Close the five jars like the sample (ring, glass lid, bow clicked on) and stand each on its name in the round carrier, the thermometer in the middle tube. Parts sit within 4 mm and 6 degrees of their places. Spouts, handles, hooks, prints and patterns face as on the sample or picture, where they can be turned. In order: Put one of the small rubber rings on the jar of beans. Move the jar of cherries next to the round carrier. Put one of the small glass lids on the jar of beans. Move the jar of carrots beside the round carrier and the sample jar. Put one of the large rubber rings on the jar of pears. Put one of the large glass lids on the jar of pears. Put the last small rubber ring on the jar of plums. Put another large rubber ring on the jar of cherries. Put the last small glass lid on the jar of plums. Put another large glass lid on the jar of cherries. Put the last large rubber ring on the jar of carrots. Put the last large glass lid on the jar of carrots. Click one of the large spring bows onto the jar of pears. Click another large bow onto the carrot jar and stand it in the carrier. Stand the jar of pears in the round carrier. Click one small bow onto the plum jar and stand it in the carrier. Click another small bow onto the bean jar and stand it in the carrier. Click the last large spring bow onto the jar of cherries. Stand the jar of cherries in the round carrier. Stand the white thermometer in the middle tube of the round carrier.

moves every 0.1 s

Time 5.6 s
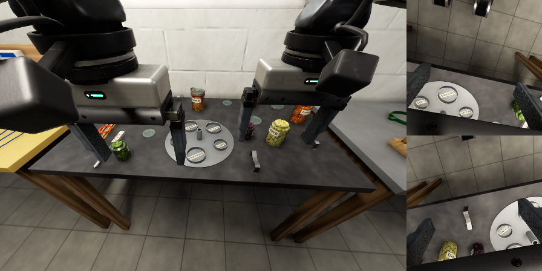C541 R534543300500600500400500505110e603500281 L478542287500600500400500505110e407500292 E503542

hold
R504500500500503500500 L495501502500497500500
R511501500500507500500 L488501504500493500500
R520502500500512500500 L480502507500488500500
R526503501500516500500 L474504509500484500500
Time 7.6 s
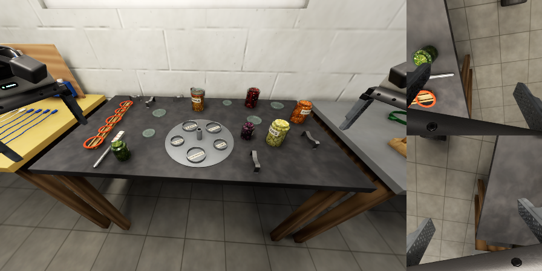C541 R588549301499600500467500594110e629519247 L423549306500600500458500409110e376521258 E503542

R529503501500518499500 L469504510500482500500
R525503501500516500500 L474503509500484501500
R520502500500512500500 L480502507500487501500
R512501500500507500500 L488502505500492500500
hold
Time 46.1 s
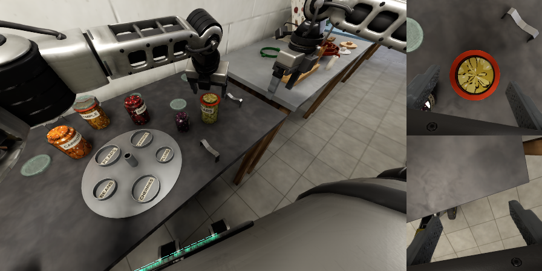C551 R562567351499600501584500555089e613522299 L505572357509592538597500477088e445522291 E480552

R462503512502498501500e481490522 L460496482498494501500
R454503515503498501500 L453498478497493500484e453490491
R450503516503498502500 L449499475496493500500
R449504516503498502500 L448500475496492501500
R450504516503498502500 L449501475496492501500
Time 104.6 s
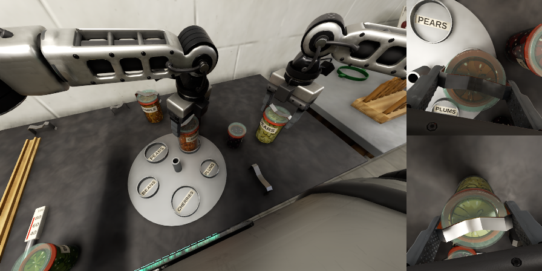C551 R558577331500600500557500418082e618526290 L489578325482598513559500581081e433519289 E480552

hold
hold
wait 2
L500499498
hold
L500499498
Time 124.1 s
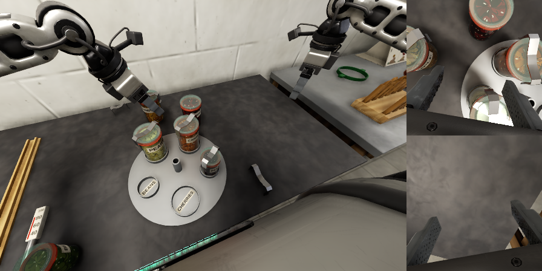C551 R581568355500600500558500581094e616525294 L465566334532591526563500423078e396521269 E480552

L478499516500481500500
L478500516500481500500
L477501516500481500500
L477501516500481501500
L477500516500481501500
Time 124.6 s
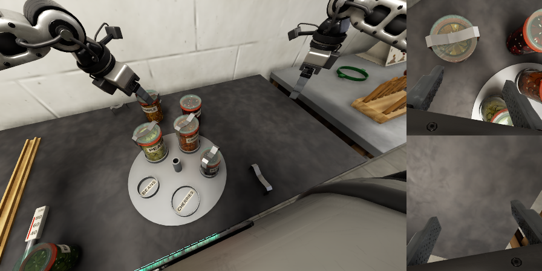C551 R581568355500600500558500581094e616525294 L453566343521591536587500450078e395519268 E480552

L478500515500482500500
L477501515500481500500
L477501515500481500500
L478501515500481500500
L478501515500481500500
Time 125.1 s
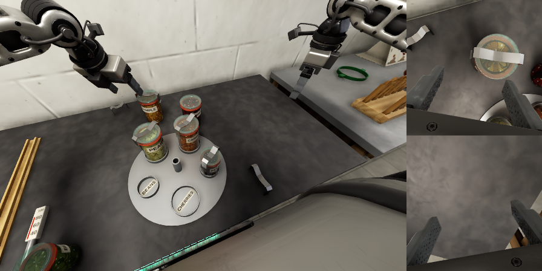C551 R581568355500600500558500581094e616525294 L440566351507591540599499484078e396518269 E480552

L477500515500481501500
L477500515500481501500
L478501515500482500500
L478502514500482500500
L477507514500481500500
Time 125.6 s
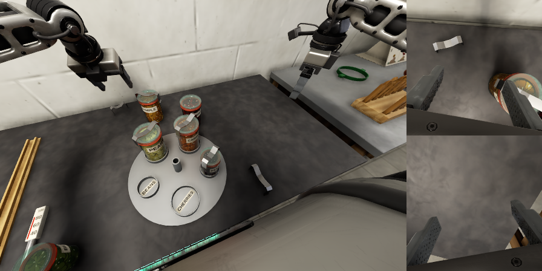C551 R581568355500600500558500581094e616525294 L427567360491591540597500522078e400517272 E480552

L477513514500481501500
L478523514500481501500
L478530514500481500500
L477534514500481500500
L478534513501482500500
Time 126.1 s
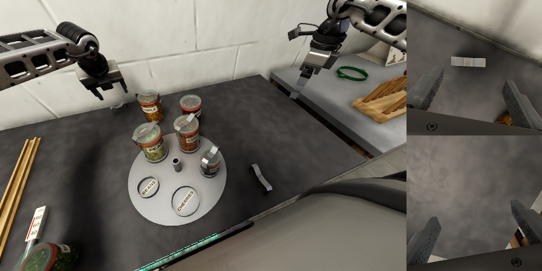C551 R581568355500600500558500581094e616525294 L414582367477592533583500556078e408524279 E480552

L483528510501486500500
L488520507500490500500
L494510503500494500500
hold
hold
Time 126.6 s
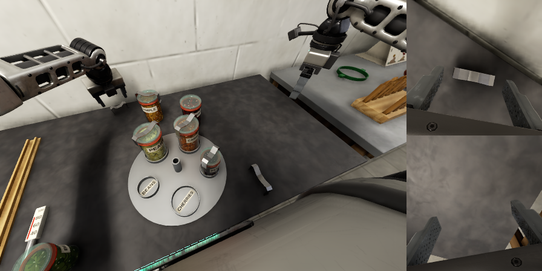C551 R581568355500600500558500581094e616525294 L410589370473592530575500566078e414529282 E480552

hold
L500507502500501501500
L500515503
L501521502
L501521501
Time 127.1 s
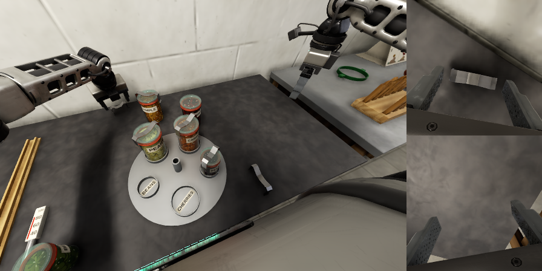C551 R581568355500600500558500581094e616525294 L410595371473591531575501566078e416532283 E480552

L500520500
L500515501
L500508500
L500502500
hold
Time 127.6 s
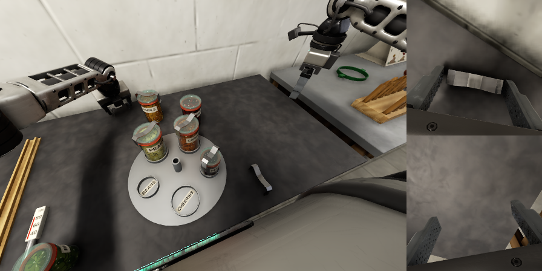C551 R581568355500600500558500581094e616525294 L410601371473591531576501566078e417536284 E480552

L500500500500500500460
L500500500500500500460
L500500500500500500460
L500500500500500500490
L500500500500500500490
L500500500500500500490
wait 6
L500487500
L500471500
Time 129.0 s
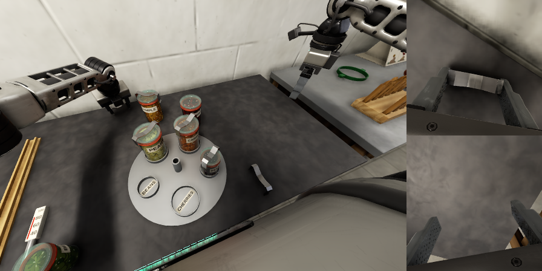C551 R581568355500600500558500581094e616525294 L410601371473591530576501566063e417535283 E480552

L500456500
L500449500
L500444500
L501446500
L500456500
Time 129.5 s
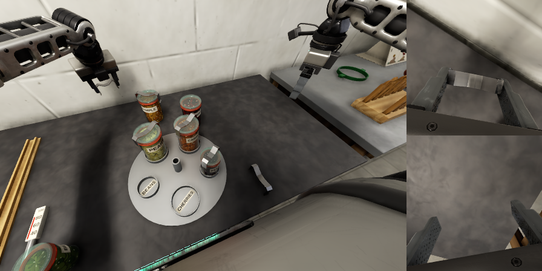C551 R581568355500600500558500581094e616525294 L410572371473591531576500566063e414521283 E480552

L500470500
L500485500
L500495500
hold
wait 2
B499500500
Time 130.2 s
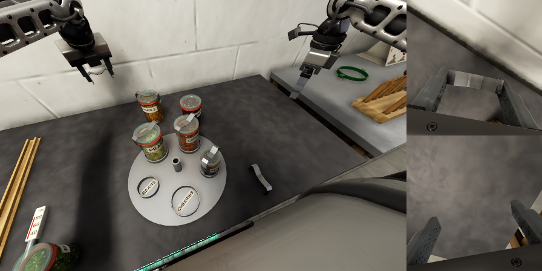C551 R581568355500600500558500581094e616525294 L410564371473591531576501566063e415517282 E480552

B491500500
B478500500
B463500500
B452500500
B444500501
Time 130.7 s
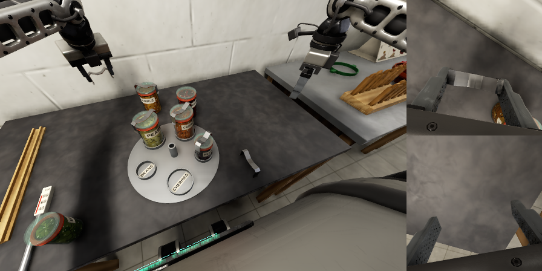C551 R581568355500600500558500581094e615525297 L410564371473591531576501566063e414517285 E480552

B441500501
B444500501
B451500500
B462500500
B477500500
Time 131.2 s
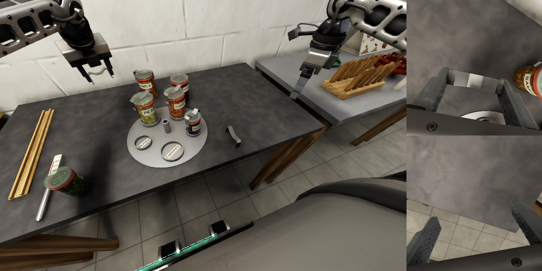C551 R581568356500600500558500581094e616525296 L410563371473591531575500566063e414517284 E480552

B492500500
hold
hold
hold
hold
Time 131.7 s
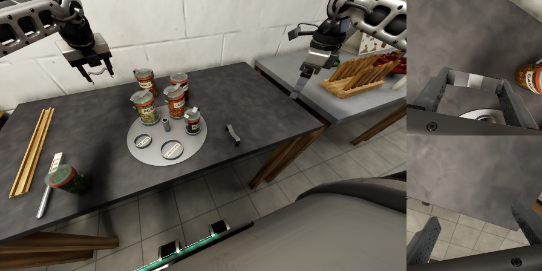C551 R581568355500600500558500581094e616525294 L410564371473591531576501566063e415517283 E480552

hold
hold
hold
R493503497501496501503 L500501487500503500500
R486506494502492503500 L499503473500507500500
R479508491503489504500 L498505461500510500500
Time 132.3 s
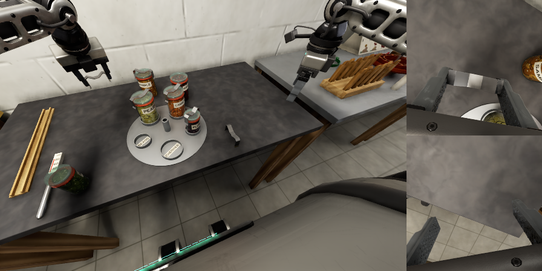C551 R577569354497600502552500585097e617526293 L410565363475591533580501560063e407517278 E480552

R475510490503487505500 L499506454500512499500
R472512489502485506500 L500507449499513499500
R470512487502484507500 L499507446499514500500
R470512487502484507500 L499507445499514500500
R470512487502484507500 L499507444499514499500
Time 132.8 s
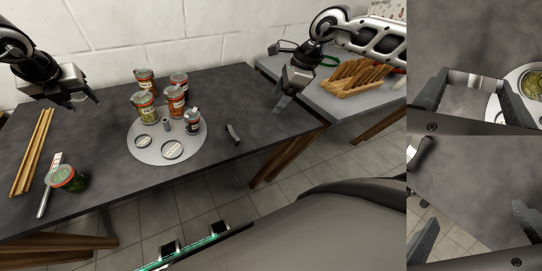C551 R561576347485599503525500597097e618527292 L409568335484591538592501539063e385518254 E480552

R469512487502484507500 L500507444499514499500
R470512486501484507500 L500507445500514500500
R470512486501484507500 L499507445500515500500e484506444
R470513486500484507500 L499508444499515500500e489506443
R470512486500484507500 L500508444499514499500e494508441
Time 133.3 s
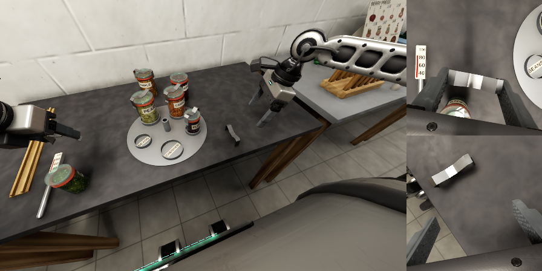C551 R544583340472596498495500600097e616528294 L409572305494591541599500513063e375522225 E480552

R470512486499484507500 L500507446499514499500
R470512485499485507500 L500506455499512500500
R472511486499485507500 L499504467500509500500
R477509489499487506500 L500503481
R483507492499491504500e494499509 L500501493
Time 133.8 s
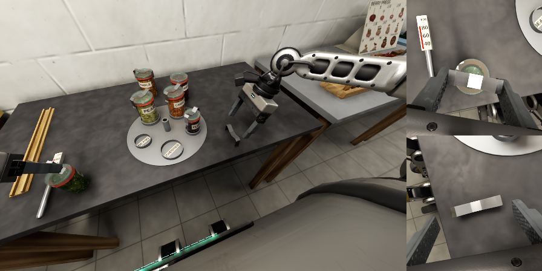C551 R531588333463592489470500596097e612531301 L409574288501591541600500497063e376526201 E480552

R491504496499495502500e495498506
hold
R500500499
hold
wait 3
L499500501
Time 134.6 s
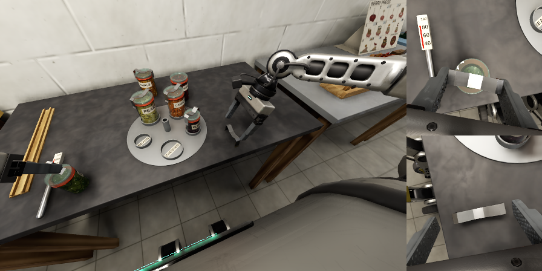C551 R528589332462591486466500594097e611530302 L409574287501591541600500498063e376526201 E480552

hold
hold
hold
R500507502
R500515503500500501500
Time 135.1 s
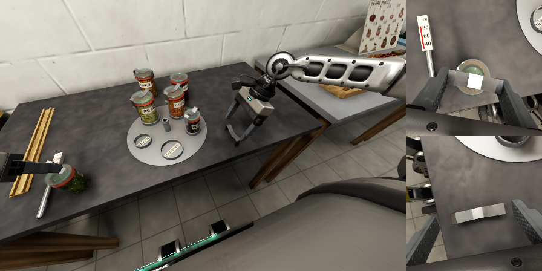C551 R529591332462591486466500594097e610531302 L409574288501591541600500498063e376526201 E480552

R500521503
R500522501 L500502500
R500520500 L501510501499501500500
R500515500 L501518501
R500508500 L501521501
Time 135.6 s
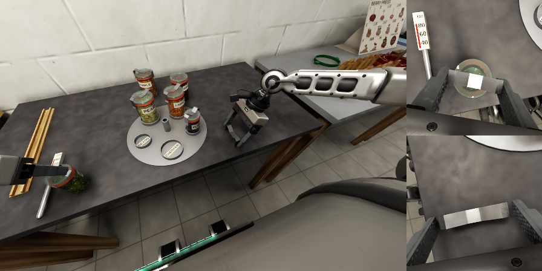C551 R529600333461591486466500594097e609533303 L409578288502592540600500497063e375526202 E480552

R500502500500501500460 L500520500
R500500500500501500460 L500518500
R500500500500500500460 L500517501
R500500500500500500490 L500515502500500501500
R500500500500500500490 L500516501
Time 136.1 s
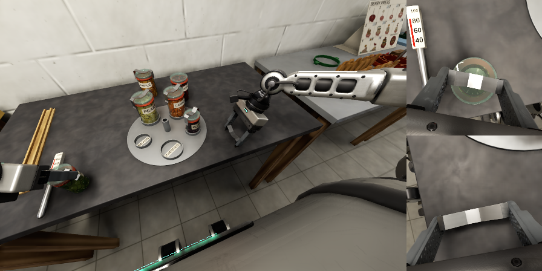C551 R528601333461591487467500594081e609534304 L409586289501591542600501497063e375528203 E480552

R499501501500500500490 L500517502
hold
hold
hold
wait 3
R499500502
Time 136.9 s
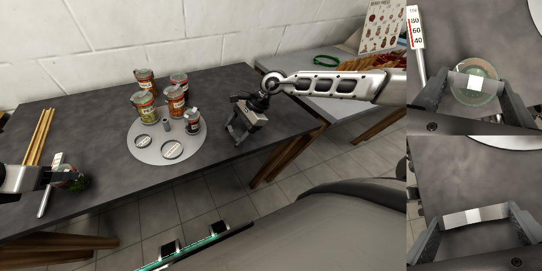C551 R528601333461591487467500594081e609534304 L409587289501591542600501497063e375528203 E480552

R498500503
R498501503
hold
hold
R496489505500501499500 L500504500
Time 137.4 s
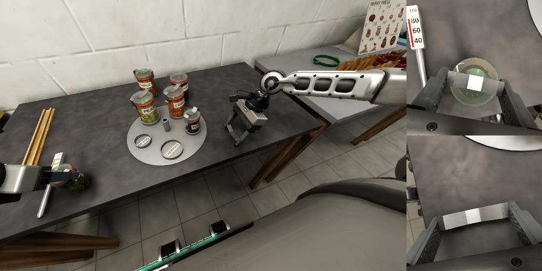C551 R528601334461591487467500594081e609534304 L409587289501591542600501497063e375528203 E480552

R491477510500503499500 L500497500
R483468518500507500500 L500490499
R477465525500511501500 L500485498
R473465530500513500500 L500489499
R471467533500514500500 L500495500
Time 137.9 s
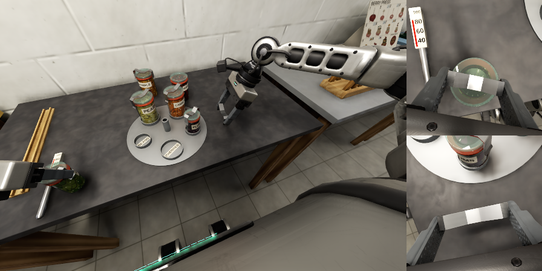C551 R517583346460591493484500599081e602531310 L409583288501592540600501497063e375527202 E480552

R471468533500514500500e472487523
R471469533500514500500
R470471535501515500500
R468475536501515500500
R467480537500516500500
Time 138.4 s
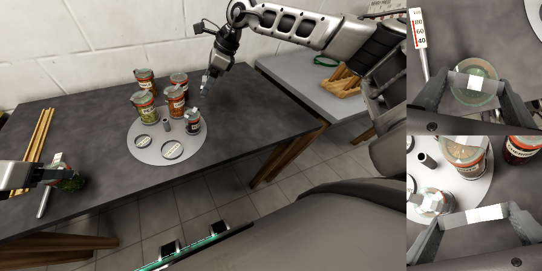C551 R502569363460591503509500600081e585525322 L409583288501592540600501497063e375527202 E480552

R466484539500517500500
R466489540501517500500
R465494541501517500500
R465500541501517500500
R467504539501516500500
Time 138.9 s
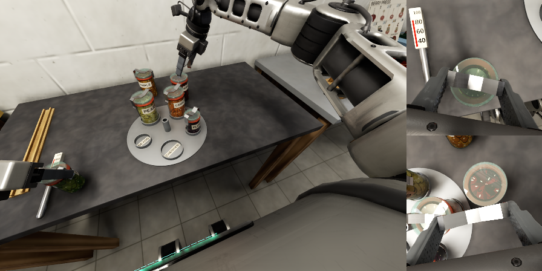C551 R482564386463592516542501591081e558521329 L409583288501592540600501497063e375527202 E480552

R475509531501513500500
R483511521501509500500
R492508511501505500500
hold
hold
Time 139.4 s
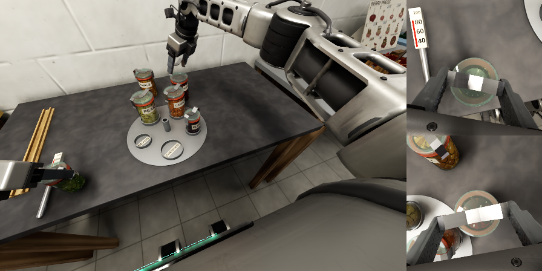C551 R475567394466591521552500585081e542522328 L409583288501592540600501497063e375527202 E480552

hold
hold
R500500500
L502499502500502500500
L505497505501507500500
L508496508501512500500
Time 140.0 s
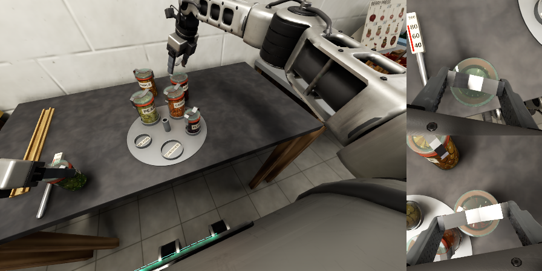C551 R475567394466591521552500585081e542522328 L411582289504591541599500490063e375527203 E480552

L511497511500516500500
L512497513500518500500
L513497513500519500500
L513496512500519500500
Re500501500 L513497512501519499500e499495517
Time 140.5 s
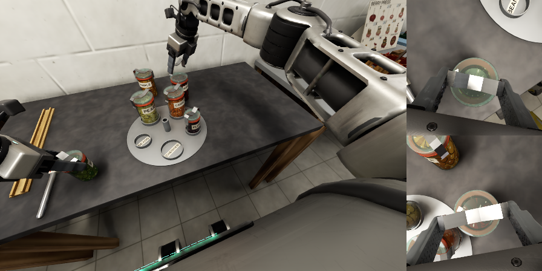C551 R475567394466591521552500585081e542522328 L417581296517592536590500457063e374526212 E480552

L512497513501519499500
L512497513500519500500
L512497512500519500500
L512497512501519500500
L512496512501519500500
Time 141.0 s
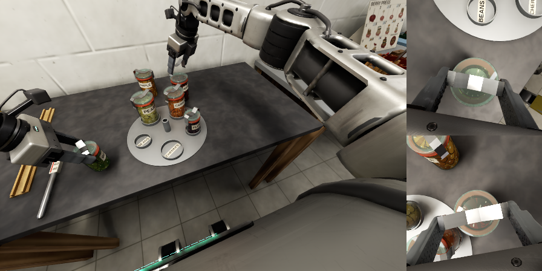C551 R475567394466591521552500585081e542523328 L424580303530591528569500428063e374525222 E480552

L512496512500519500500
L512497511500519500500
L512498511500519500500
R500500500 L512497511500519500500e506495524
Re500498500 L512497512501519500500e507496523
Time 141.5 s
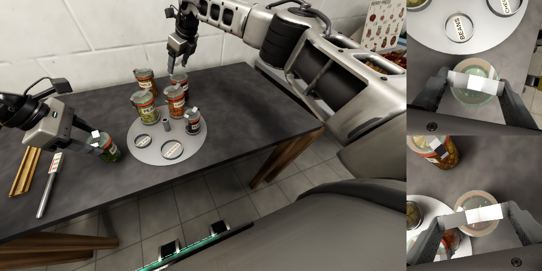C551 R475566394465591521552500585081e542522328 L430578309538591516539500408063e376523235 E480552

L511496512501519500500
L511497511500519500500
L511498511500519500500
L511499512500519499500
L511499511500518500500
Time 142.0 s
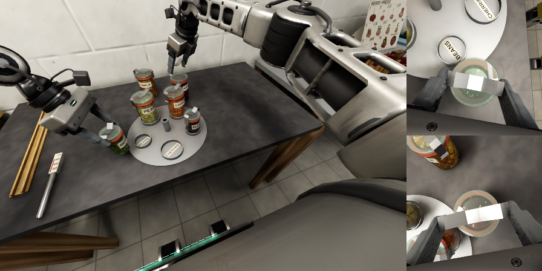C551 R475567394466591521552500585081e542522328 L436578316542591501504500400063e381525249 E480552

L511498511500519500500
R500505500 L510498511500519500500
R501514500 L510499511500519500500
R501521500 L510499512501519500500
R501521500501500501500 L510499512501519500500
